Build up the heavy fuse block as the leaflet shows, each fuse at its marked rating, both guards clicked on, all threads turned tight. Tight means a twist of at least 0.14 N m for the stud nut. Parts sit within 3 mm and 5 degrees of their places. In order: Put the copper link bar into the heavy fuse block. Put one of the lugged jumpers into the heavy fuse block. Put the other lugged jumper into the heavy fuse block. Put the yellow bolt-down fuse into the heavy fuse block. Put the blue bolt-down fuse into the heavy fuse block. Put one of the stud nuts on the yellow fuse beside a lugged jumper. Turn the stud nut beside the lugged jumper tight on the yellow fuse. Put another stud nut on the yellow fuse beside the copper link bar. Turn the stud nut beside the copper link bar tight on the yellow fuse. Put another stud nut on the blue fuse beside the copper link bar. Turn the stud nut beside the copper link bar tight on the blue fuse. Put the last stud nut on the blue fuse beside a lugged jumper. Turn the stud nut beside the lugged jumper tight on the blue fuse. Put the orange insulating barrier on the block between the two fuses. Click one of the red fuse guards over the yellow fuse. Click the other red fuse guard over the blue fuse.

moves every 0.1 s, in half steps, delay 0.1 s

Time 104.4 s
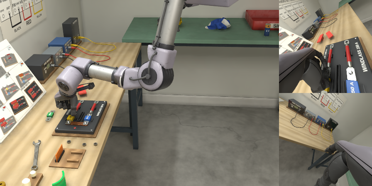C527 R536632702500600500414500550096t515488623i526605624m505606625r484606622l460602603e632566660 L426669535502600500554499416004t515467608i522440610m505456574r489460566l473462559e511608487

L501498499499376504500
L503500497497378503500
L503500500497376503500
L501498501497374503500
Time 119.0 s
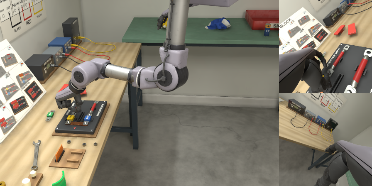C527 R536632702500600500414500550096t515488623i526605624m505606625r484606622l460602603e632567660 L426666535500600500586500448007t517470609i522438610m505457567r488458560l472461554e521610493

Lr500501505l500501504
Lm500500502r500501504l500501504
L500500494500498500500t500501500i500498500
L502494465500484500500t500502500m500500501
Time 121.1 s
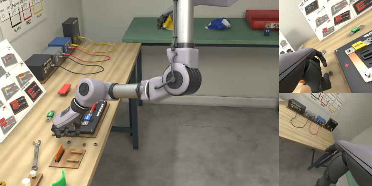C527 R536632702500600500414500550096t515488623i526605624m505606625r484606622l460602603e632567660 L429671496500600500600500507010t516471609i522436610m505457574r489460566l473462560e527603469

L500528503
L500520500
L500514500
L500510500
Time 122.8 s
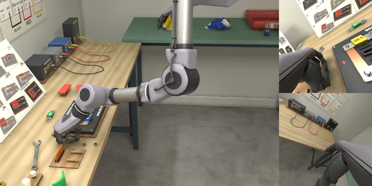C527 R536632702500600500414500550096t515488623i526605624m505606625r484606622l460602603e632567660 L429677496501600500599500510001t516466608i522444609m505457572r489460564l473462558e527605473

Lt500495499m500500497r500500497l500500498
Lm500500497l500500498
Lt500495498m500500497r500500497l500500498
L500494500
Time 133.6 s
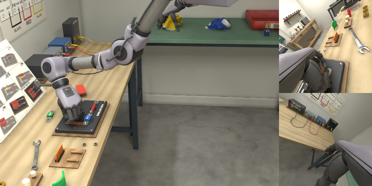C527 R536632702500600500414500550096t515488623i526605624m505606625r484606622l460602603e632567660 L426669520500600501438500578003t516468608i522443610m505456574r489460566l473462559e485598523

L500500497500598500500t500495498i499504497m500500499r500500499l500500499
L501502499500618500500t501490496i499508494m500500497r500500497l500500497
L501504499500624503500t500494498i499506497
L500504497500624503500t501493498m500500497r500500497
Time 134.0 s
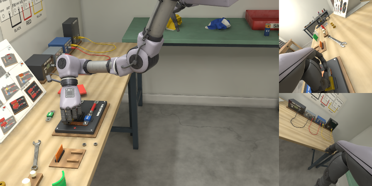C527 R536632702500600500414500550096t515488623i526605624m505606625r484606622l460602603e632567660 L426669520501600501500499600002t515467608i522444609m505456572r489460564l473462557e499605520

L500502497499624501500i500507496m500500497r500500497l500500498
L500504497500622500500t502492497i499508496m500500497
L500504497501624501500m500500497r500499498l500499498
L499504499501622501500t502491496i499509495m500500497r500499498l500499498
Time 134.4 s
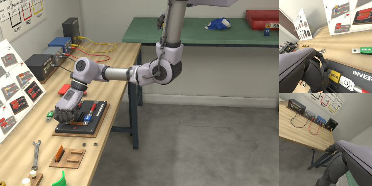C527 R536632702500600500414500550096t515488623i526605624m505606625r484606622l460602603e632566660 L425669520501600500577499564002t515467608i522444609m505456568r489460560l473462555e518611508

L499504499501622501500
L499504499501622501500t502490495i499510494m500499498r500499498l500499498
L499504499501622501500t503489495m500499498r500499498
L499502499501622501500
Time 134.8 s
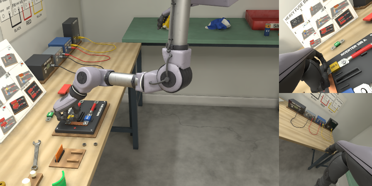C527 R536632702500600500414500550096t515488623i526605624m505606625r484606622l460602603e632566660 L425669520501600500598499482002t514467607i522444609m505456565r488458558l473461553e524610489

L499502501503618500500t503488495i499511494m500500498r500499498l500499499
L499502501501618499500
L499504501501618499500
L501504501501618499500
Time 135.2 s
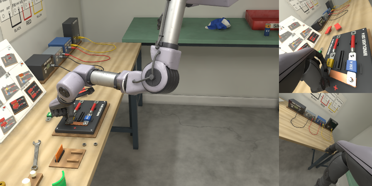C527 R536632702500600500414500550096t515488623i526605624m505606625r484606622l460602603e632567660 L424669521500600499553499415002t515467607i522444609m505455563r488457556l472460552e512604474

L501504501503622497500
L501504501503620497500
L503504503501622499500
L504504501501622499500
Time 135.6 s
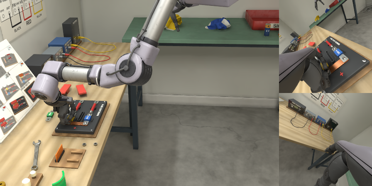C527 R536632702500600500414500550096t515488623i526605624m505606625r484606622l460602603e632567660 L425669521500600500471500404002t515467607i522444609m505456563r488457556l472460552e492599480

L504504501501626499500
L503504500501622499500
L506502500499622499500
L504502501499582499500
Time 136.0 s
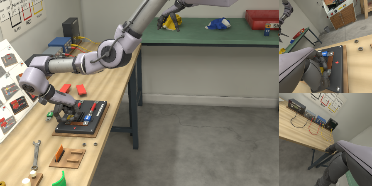C527 R536632702500600500414500550096t515488623i526605624m505606625r484606622l460602603e632567660 L425669521500600501408500461002t515466607i522444609m505456563r488457556l472460552e476594503

L501502501499536499500
L501502501
hold
Lt503490496i499510495l500500499
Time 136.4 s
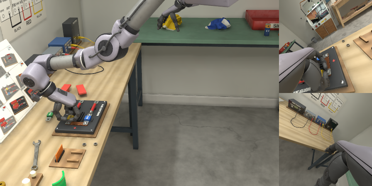C527 R536632702500600500414500550096t515488623i526605624m505606625r484606622l460602603e632567660 L426669521500600500401500487001t515466607i522444609m505456563r488457556l472460552e473591512

L501500501t501496498i499504498
L501496501t500501500i500499500l500500501
L501496501500498500500l500500501
L500498500500490500500t500501500i500498500
L497500500500454500500t500502500i500498500
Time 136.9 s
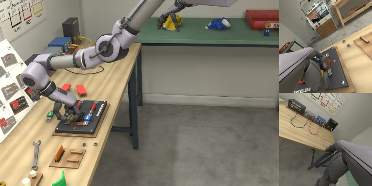C527 R536632702500600500414500550096t515488623i526605624m505606625r484606622l460602603e632567660 L426669521500600500401500486003t515467607i522443609m505456563r488457556l472460552e474592512

L497500500500410500500i500497500m500501502r500501502l500501501
L496500496500384500500t500501500i500497500m500501506r500501505l500501504
L497500497501374499500t500500501r500503506l500501504
L497500500501374499500t501499501m500500506r500502506l500501505
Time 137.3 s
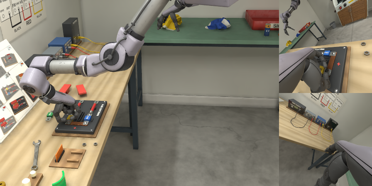C527 R536632702500600500414500550096t515488623i526605624m505606625r484606622l460602603e632566660 L425669521500600499429499430005t515469607i522440609m505457567r488458559l473461554e478595499

L499500499503376500500m500500506r500501505l500501504
L500500497503376500500l500501503
L499500496503376500500r500500502
L499500499501378501500
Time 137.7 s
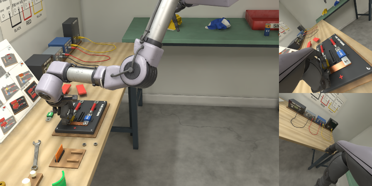C527 R536632702500600500414500550096t515488623i526605624m505606625r484606622l460602603e632566660 L425669521501600499509499400004t516468608i522440609m505457574r489460565l473462559e495600477

L500498500501380504500r500500501
L501498499501384504500
L500498497500384503500
L501500499500378503500
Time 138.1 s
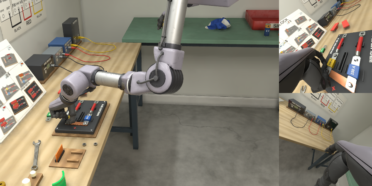C527 R536632702500600500414500550096t515488623i526605624m505606625r484606622l460602603e632566660 L424669520501600500580499441004t516468608i522439609m505457574r489460566l473462559e515605475

L503500500499378501500
L503500500499376501500
L501498499497376503500
L503500500496374501500
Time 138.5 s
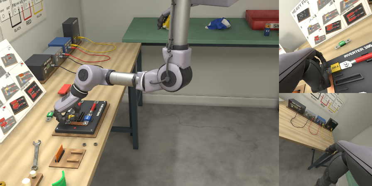C527 R536632702500600500414500550096t515488623i526605624m505606625r484606622l460602603e632567660 L425669519501600502597498523004t516468608i522439609m505457574r489460566l473462559e524610492

L504500501497376500500
L501498501497374500500
L501498501497376500500
L501498504497376497500
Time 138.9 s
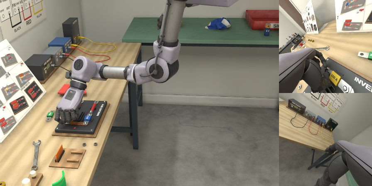C527 R536632702500600500414500550096t515488623i526605624m505606625r484606622l460602603e632567660 L426669519500600502545499589004t516468608i522439609m505457574r489460566l473462559e516610511

L501500504497376497500
L501500504497374497500
L500502503497376497500
L501500501497404497500
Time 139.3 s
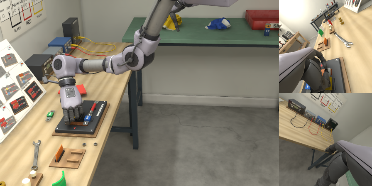C527 R536632702500600500414500550096t515488623i526605624m505606625r484606622l460602603e632567660 L426669520499600501460499592004t516467608i522439609m505457574r489460566l473462559e495603521

L500500500500452497500t500501501
L506502500500488497500
hold
L500500500
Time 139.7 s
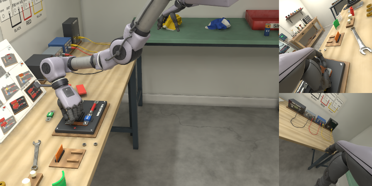C527 R536632702500600500414500550096t515488623i526605624m505606625r484606622l460602603e632567660 L426669520500600500433500574005t516468608i522439609m505457574r489460566l473462559e484598523

L500500500500502500500i500503500
L500500500500504500500i500505500
L500502500500508500500
L500502500500514500500i500505500
